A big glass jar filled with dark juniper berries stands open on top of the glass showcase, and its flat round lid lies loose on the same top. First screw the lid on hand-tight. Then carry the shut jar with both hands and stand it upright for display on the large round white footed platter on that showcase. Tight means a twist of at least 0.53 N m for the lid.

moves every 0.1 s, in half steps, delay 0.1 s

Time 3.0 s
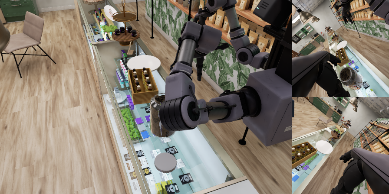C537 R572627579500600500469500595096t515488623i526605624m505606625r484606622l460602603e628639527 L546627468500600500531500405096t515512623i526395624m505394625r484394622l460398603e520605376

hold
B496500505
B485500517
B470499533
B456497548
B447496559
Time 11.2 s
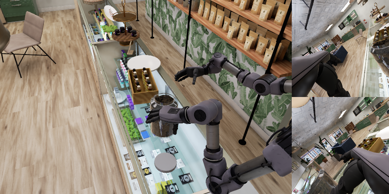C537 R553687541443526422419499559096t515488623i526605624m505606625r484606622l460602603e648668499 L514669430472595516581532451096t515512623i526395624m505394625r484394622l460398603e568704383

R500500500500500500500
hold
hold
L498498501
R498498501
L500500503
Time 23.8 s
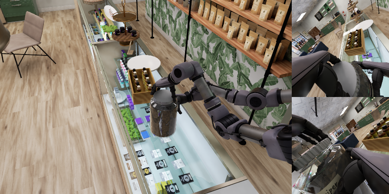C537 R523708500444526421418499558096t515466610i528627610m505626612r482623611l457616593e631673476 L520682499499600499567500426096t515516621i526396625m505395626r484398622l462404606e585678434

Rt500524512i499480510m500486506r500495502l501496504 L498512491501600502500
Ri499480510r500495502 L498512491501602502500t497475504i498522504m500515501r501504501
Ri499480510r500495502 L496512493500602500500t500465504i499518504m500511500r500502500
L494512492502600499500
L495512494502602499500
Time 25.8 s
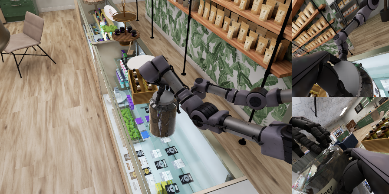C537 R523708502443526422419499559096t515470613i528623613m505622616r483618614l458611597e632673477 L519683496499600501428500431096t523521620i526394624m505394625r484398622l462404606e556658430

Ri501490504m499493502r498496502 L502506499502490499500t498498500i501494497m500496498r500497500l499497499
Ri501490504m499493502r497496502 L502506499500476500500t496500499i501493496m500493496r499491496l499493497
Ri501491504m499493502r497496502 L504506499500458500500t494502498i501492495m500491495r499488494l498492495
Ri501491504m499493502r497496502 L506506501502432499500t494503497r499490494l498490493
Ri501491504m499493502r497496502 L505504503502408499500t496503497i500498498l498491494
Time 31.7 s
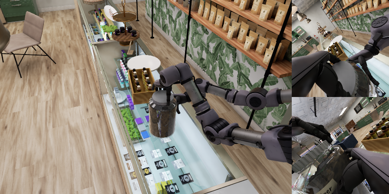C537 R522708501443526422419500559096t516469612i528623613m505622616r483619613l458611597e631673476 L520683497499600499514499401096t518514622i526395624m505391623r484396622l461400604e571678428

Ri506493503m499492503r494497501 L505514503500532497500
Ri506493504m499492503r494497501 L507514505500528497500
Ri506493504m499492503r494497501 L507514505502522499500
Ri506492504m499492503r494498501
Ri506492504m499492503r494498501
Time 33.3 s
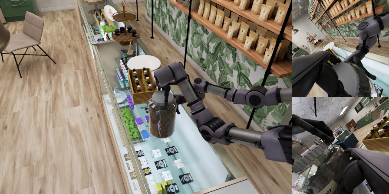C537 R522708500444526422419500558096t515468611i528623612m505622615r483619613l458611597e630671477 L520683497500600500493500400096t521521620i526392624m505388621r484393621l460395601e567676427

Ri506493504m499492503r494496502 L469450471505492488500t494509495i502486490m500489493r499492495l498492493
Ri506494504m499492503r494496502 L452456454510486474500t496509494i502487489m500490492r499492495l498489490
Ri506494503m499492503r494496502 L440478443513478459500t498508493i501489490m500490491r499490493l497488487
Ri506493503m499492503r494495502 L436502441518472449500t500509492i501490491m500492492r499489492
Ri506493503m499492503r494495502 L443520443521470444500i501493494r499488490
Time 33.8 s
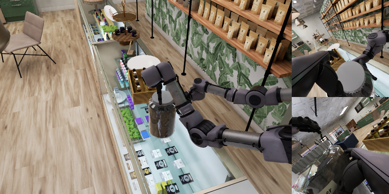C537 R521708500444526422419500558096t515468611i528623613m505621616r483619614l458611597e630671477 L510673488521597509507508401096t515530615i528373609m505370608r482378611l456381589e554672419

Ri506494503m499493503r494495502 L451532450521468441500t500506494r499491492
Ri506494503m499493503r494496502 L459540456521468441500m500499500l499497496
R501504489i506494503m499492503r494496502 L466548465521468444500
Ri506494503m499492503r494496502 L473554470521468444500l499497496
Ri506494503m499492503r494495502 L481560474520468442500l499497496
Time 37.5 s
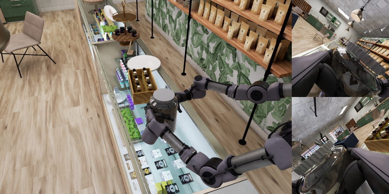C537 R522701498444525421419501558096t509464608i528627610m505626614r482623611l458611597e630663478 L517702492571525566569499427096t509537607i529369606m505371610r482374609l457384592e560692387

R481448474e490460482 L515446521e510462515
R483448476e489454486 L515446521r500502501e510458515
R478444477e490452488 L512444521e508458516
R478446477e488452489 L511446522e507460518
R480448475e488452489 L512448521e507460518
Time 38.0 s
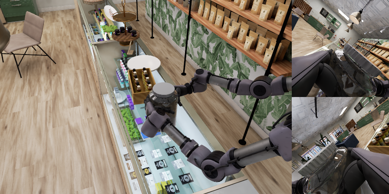C537 R521690498443525421419501559096t509464608i529629609m505627613r482624611l458612597e630655476 L517690492570525567569499428096t510537607i529368605m505370609r482373608l457384592e561681387

R481448477e490452488 L512448521e508460516
R481448477e488450489 L512448521e508460516
R480448475e488452489 L512446521e508460516
R480446475e488452489 L512446521e508458516
R480448475e488450489 L512448521e508458516
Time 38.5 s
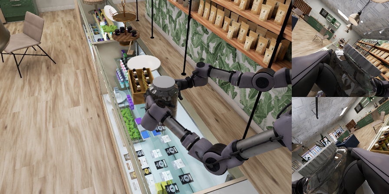C537 R521680498443525421419501559096t509464608i529629609m505627613r482624611l458612597e630644476 L517680492570525567569499428096t510537607i529368605m505370609r482373608l457384592e561671387

R481448477e488450489 L512448521e508460516
R481446477e488452489 L512446521e508460516
R481446477e488452489 L512446521e508460516
R480452475e486444493 L512450521e508460516
R480462475e484430506 L512460521e510462518
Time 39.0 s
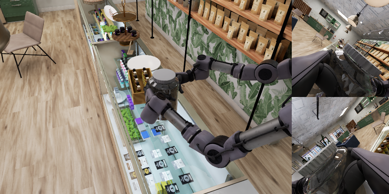C537 R521669498443525421419501559096t509464608i529629609m505627613r482624611l458612597e630634476 L517669492570525567569499428096t510537607i529368605m505370609r482373608l457384592e561660387

R481474477e484450503 Le510476518
R481484477e486480493
Re488494489 L514488520
hold
hold
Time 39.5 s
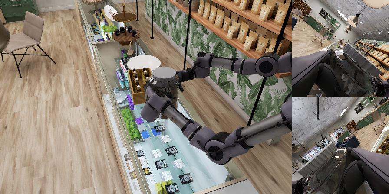C537 R521667498443525421419501559096t509464608i529629609m505627613r482624611l458612597e629626478 L517667492570525567569499428096t510537607i529368605m505370609r482373608l457384592e561655387

R480480475 L512478521
R480474475 L512474521
R480468475 L512468521
R480466475 L512466521
R480468475 L514468520
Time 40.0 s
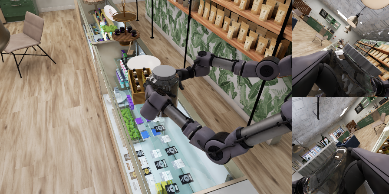C537 R521664498443525421419501559096t509464608i529629609m505627613r482624611l458612597e630629475 L517665492570525567569499428096t510537607i529368605m505370609r482373608l457384592e560655387

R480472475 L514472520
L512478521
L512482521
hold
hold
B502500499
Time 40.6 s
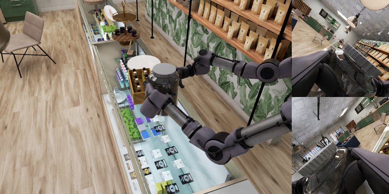C537 R521662498443525421419501559096t509464608i529629609m505627613r482624611l458612597e631631474 L517662492570525567569499428096t510537607i529368605m505370609r482373608l457384592e560655387

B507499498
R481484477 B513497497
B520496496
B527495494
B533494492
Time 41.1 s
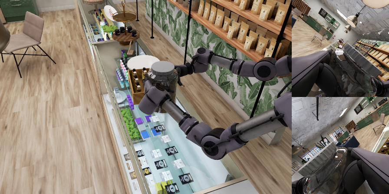C537 R519662505443525422420501560096t509464608i529629609m505627613r482624611l458612597e629632478 L515662499571525566568499427096t510537607i529368605m505370609r482373608l457384592e558655392

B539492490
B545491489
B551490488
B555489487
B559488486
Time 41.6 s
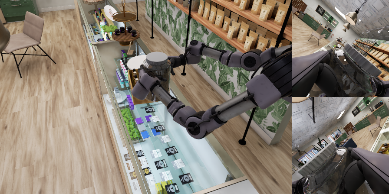C537 R513662532439525424422501563096t509464608i529629609m505627613r482624611l458612597e622632499 L508662526573525563565499424096t510537607i529368605m505370609r482373608l457384592e547655416

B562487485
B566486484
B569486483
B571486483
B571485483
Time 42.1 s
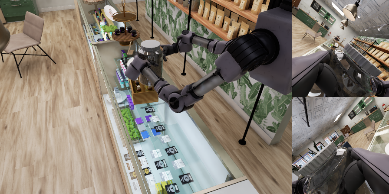C537 R505662572435525428426501567096t509464608i529629609m505627613r482624611l458612597e612632532 L500662567577525559561499421096t510537607i529368605m505370609r482373608l457384592e533655453

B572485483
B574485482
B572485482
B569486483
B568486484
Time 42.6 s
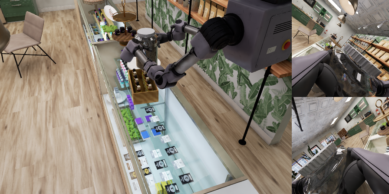C537 R499661617431525432430501572096t509464608i529629609m505627613r482624611l458612597e604631570 L494662612581525554555500417096t510537607i529368605m505370609r482373608l457384592e520655496

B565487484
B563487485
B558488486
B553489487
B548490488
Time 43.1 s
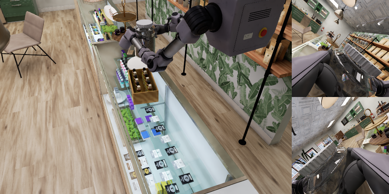C537 R497662656427525436435501576096t509464608i529629609m505627613r482624611l458612597e598632604 L491662651584525549551500414096t510537607i529368605m505370609r482373608l457384592e510655535

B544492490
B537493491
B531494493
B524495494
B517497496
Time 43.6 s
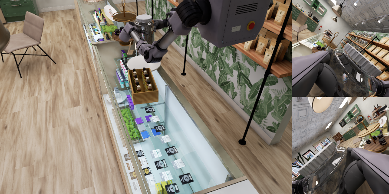C537 R496662680425525439437501578096t509464608i529629609m505627613r482624611l458612597e596632626 L490662675585525546548499412096t510537607i529368605m505370609r482373608l457384592e505655560

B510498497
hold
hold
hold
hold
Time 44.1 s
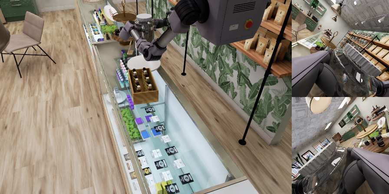C537 R497662684424525439438501578096t509464608i529629609m505627613r482624611l458612597e595632631 L491662679586525546547499412096t510537607i529368605m505370609r482373608l457384592e504655566

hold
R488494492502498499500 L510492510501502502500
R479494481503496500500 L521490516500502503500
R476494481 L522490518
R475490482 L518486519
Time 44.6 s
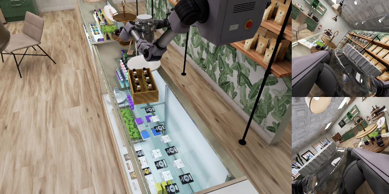C537 R497663684424525440438501578096t509464608i529629609m505627613r482624611l458612597e596632630 L491663679585525546547499412096t509537607i529368605m505370609r482373608l457384592e505656566

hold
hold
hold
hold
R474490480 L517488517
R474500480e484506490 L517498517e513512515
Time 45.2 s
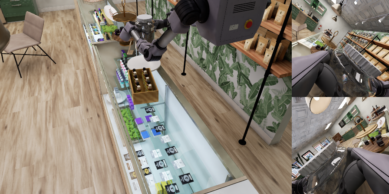C537 R497663684424525440438501578096t509464608i529629609m505627613r482624611l458612597e596632631 L491663679585525546547499412096t509537607i529368605m505370609r482373608l457384592e505656566

R474512480e485522489 L518510519e513526515
R474528480e484534490 L518524516e513538515
R474536480e485532494 L518534516e513542515
R474542480e486528499 L518540519e513544515
R475536482e485532494 L520534518e513542515
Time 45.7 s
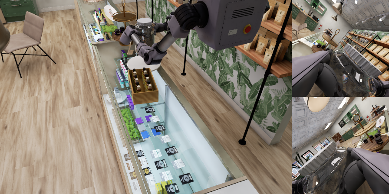C537 R497671684424525440438501578096t509464608i529629609m505627613r482624611l458612597e596638632 L491671679585525546547499412096t509537607i529368605m505370609r482373608l457384592e505663566

R475530482e485536491 L520528518e513542515
R474526480e485536489 L517524517e513540515
R472530482e485534491 L517528517e513540515
R474528480e484536490 L517526517e513542515
R474526480e485536489 L518524519e513540515
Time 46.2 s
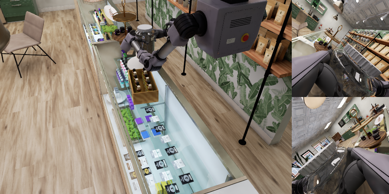C537 R497684684424525440438501578096t509464608i529629609m505627613r482624611l458612597e596649632 L491684679585525546547499412096t509537607i529368605m505370609r482373608l457384592e505674566

R473526483e485536489 L518524519e513540515
R473530483e484538490 L518528519e513544515
R474532480e484540490 L517530517e513544515
R474528480e485538489 L517526517e511542514
R474520480e485542484 L517518517e511540514
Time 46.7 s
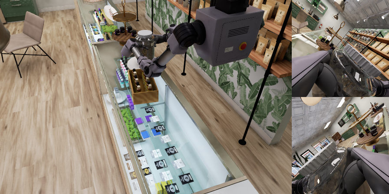C537 R497695684424525440438501578096t509464608i529629609m505627613r482624611l458612597e596661632 L491695679585525546547499412096t509537607i529368605m505370609r482373608l457384592e505686566

R475512482503496497500e485538481 L518510519e511534514
R477512478e486518486 L523508515
hold
hold
R493508485t500505503i499493505m500496502r500499501 L509506505t500497502i500504504m500503501
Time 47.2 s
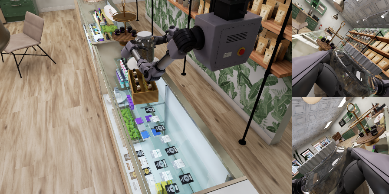C537 R497697685425527440437499578096t515463608i529629609m505626614r482622612l458612597e595668631 L490697680585526546547500412096t514538607i529368605m505371610r482374608l457384592e504692566

R507506496t500501501i500498502m500499501r500499500 L492504496t500499500i500501501m500501500r500501500
R527498517t500500499i500500499m500500499r500500499 L467496485t499500500i500500499m500499500r500499500
R548486536t500499499i500501499m500501499r500501499l500501499 L446482475t499500500i500500499m500498499r500498499l500499499
R556466550t500498498i500503498m500503498r500503498l499502498 L433464469i500499499m500497497r500497497l499497497
R558456548t500497498i500504496m500505495r499507494l498508493 L430456465t501500500m500496496r499495495l499495494
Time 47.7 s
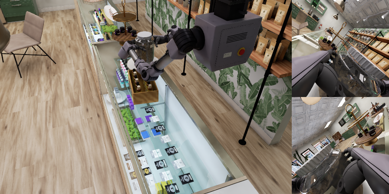C537 R502696688425526439437500577096t515463607i529629609m505626613r482623611l458611597e598670632 L484696677585526545547500412096t514537607i529369604m505370610r482373608l457384592e500690565

R553450542t500498498i500503496m500507492r499510491l497512488 L439452467r499494494l498494492
R549446540t500499499r499507493 L446446472l499494492
R539450532l499505494 L455448477m500500499l499496495
R533454527r500501499l499504495 L462454479
R525462521 L472462484
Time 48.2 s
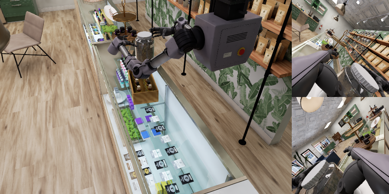C537 R515683699425526439437500577096t515462607i529633604m505634605r481633602l456622586e605670638 L469683668585526545547500412096t515538607i529368604m505366605r481367602l455375582e488682559

R521468516i500499500m500499500l499503496 L478468489
R511482507 L488482495
R504494502
hold
hold
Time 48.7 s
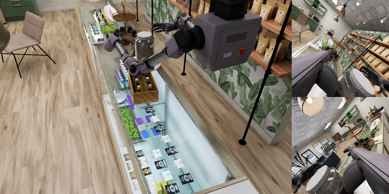C537 R519677702426526439436500577096t515462607i529632604m505633605r481633602l455625582e607669640 L464677666586526545546500411096t515538607i529368604m505367605r481366601l455375581e484678558

hold
hold
hold
R499502498 L500498500
hold
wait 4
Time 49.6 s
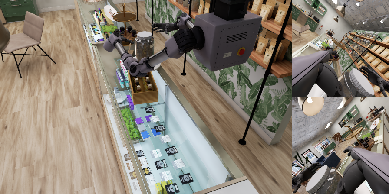C537 R519677702425526439436500577096t515462607i529632604m505633605r481633602l455625582e607669640 L464676666586526545546500411096t515538607i529368604m505367605r481366601l455375581e484678558

hold
hold
hold
hold
hold
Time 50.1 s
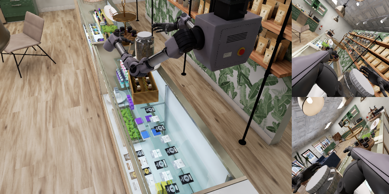C537 R519677702425526439436500577096t515462607i529632604m505633605r481633602l455625582e607669640 L464676666586526545546500411096t515538607i529368604m505367605r481366601l455375581e484678558

done
